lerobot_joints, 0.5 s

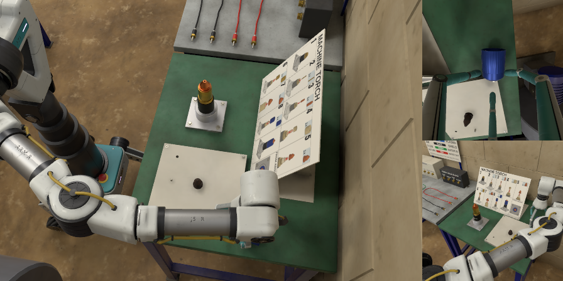R joints 96 38 -99 47 -82 92 -38, 680 -331 883, -12 2 -99, -69 -72 6, 62, tips 0 -37 199, 33 19 200, -33 19 200. Torso joints 306. Camera 670 -634 1912, -8 47 -88, 99 13 -2
{"j1.pos": 95.9, "j2.pos": 38.4, "j3.pos": -98.8, "j4.pos": 46.6, "j5.pos": -81.7, "j6.pos": 91.7, "j7.pos": -38.1, "grip.pos": 36, "thumb_x.pos": 0.0, "thumb_y.pos": -37.2, "thumb_z.pos": 199.3, "index_x.pos": 32.6, "index_y.pos": 19.1, "index_z.pos": 199.7, "middle_x.pos": -32.5, "middle_y.pos": 18.9, "middle_z.pos": 199.6, "t1.pos": 305.6}

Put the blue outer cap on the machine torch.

{"j1.pos": 95.0, "j2.pos": 38.6, "j3.pos": -98.8, "j4.pos": 47.0, "j5.pos": -81.8, "j6.pos": 90.7, "j7.pos": -37.9, "grip.pos": 24, "thumb_x.pos": 0.0, "thumb_y.pos": -32.4, "thumb_z.pos": 199.1, "index_x.pos": 28.0, "index_y.pos": 15.9, "index_z.pos": 199.2, "middle_x.pos": -27.3, "middle_y.pos": 15.6, "middle_z.pos": 199.3, "t1.pos": 305.6}
